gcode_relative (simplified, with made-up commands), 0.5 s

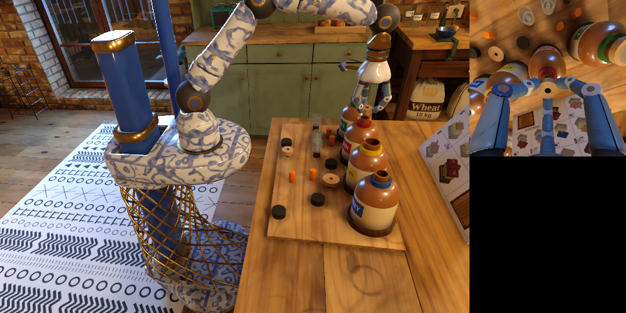R 608 56 210, 0 1 -100, 82 57 1, 29, tips 0 -22 146, 20 11 145, -19 11 146. Base. Camera 399 -843 657, -19 79 -58, 98 19 -8

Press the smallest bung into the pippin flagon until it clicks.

G91 G1 X1.1 Y-0.4 Z-10.6 A-2.4 B0.8 C0.0 S14.2
M100 (index) -0.1 0.9 1.0
M100 (middle) -0.4 1.7 0.2
